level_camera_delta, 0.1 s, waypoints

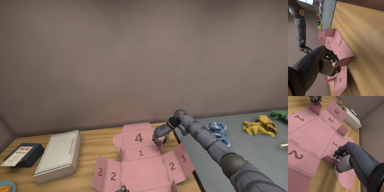R 105 614 479, 0 100 0, -99 0 -16, 21, tips 15 29 125, 21 65 125, 4 65 125, -12 64 122, -28 68 109. L -107 616 200, -9 80 60, -99 0 -16, 21, tips 15 -30 125, 21 -64 125, 4 -67 125, -12 -66 122, -28 -68 109. Base. Head -12 30. Camera 687, 0 50 87, 100 0 0

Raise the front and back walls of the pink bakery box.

R500515501499500499485t500508500i500492500m500491500r500490499l500492500 L500514499508500502486t500492500i500509500m500507500r500508500l501510500 B500500500
